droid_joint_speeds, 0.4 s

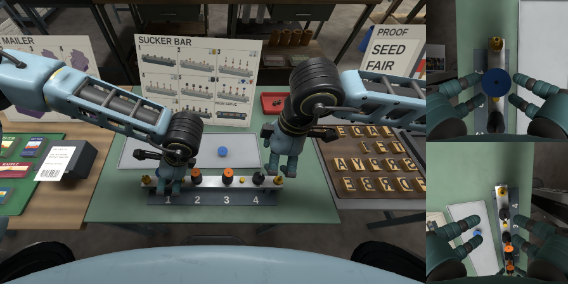R joints 89 55 -84 136 -87 94 88, 329 -154 163, 0 -1 -100, -99 13 0, 46, tips 19 -31 115, 19 31 115, -19 31 115, -19 -31 115. L joints 106 25 -117 128 -89 85 98, 312 126 84, 1 33 -94, 100 0 1, 45, tips 19 30 114, 19 -31 115, -19 -26 113, -19 26 113. Torso joints 735. Base. Head 0 57. Camera 123 -1 562, 54 0 -84, 0 -100 0

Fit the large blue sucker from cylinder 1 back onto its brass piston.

[0.00, 0.00, 0.00, 0.00, 0.00, 0.00, 0.00, 0.58, 0.000, 0.000, 0.000, 0.000, 0.000, 0.000, 0.000, 0.000, 0.000, 0.000, 0.000, 0.000, 0.01, 0.00, 0.01, 0.00, 0.02, 0.01, 0.00, 0.59, 0.000, 0.000, 0.000, 0.000, 0.000, 0.000, 0.000, -0.003, 0.001, 0.000, 0.003, 0.001, 0.000, 0.000, 0.000, 0.000, 0.00, 0.00]
